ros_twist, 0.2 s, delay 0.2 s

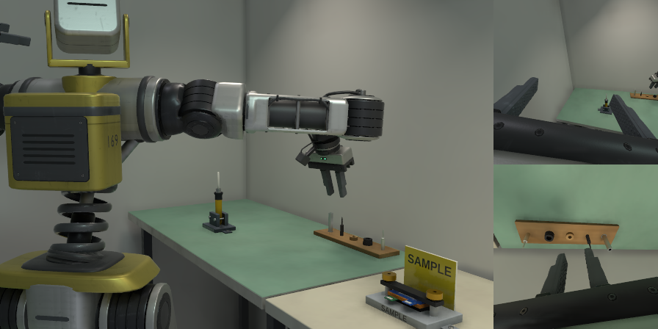R 431 -485 952, 30 -20 -93, 56 83 0, 28. L 266 295 1347, 84 -54 -8, -53 -77 -34, 110. Base. Camera -925 -449 1188, 98 14 -12, 15 -99 0

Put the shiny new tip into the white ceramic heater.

right_twist: {linear: {x: -0.080, y: -0.197, z: -0.102}, angular: {x: 0.02, y: 0.00, z: -0.41}}
right_gripper: {position: 0.028}
left_twist: {linear: {x: 0.000, y: 0.000, z: 0.000}, angular: {x: 0.00, y: 0.00, z: 0.00}}
left_gripper: {position: 0.110}
cmd_vel: {linear: {x: 0.000, y: 0.000}, angular: {z: 0.00}}
